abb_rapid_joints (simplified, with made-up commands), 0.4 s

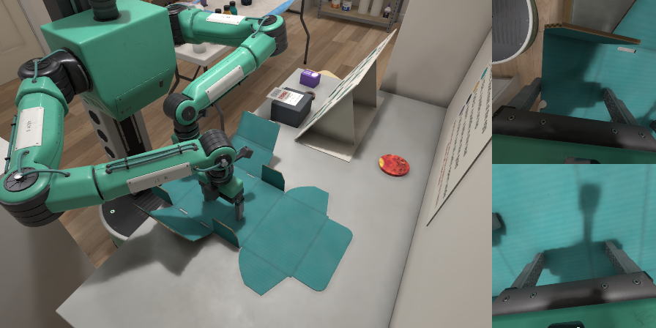R joints 86 37 -87 96 87 -90 -31, 612 -166 15, 0 0 -100, 100 0 0, 100. L joints 98 5 -101 106 -94 80 13, 459 -96 12, 15 1 -99, 99 2 15, 101. Torso joints 485. Base. Camera 965 -535 689, -42 56 -71, 81 59 -1
T_ROB_R: MoveAbsJ [86.1,36.7,-87.4,95.9,86.8,-90.3,-30.7], v10, fine, tool0;
T_ROB_R: g_MoveTo 99.7;
T_ROB_L: MoveAbsJ [98.0,4.7,-101.4,105.9,-94.0,79.6,12.7], v10, fine, tool0;
T_ROB_L: g_MoveTo 101.3;
Set_torso [484.6];
Set_base [0.0,0.0,0.0];

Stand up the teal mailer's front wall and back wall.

T_ROB_R: MoveAbsJ [85.6,37.0,-87.7,96.4,86.0,-89.5,-30.4], v10, fine, tool0;
T_ROB_R: g_MoveTo 100.3;
T_ROB_L: MoveAbsJ [98.9,5.1,-100.3,105.5,-93.0,80.3,11.9], v40, fine, tool0;
T_ROB_L: g_MoveTo 99.8;
Set_base [0.0,0.1,0.0];
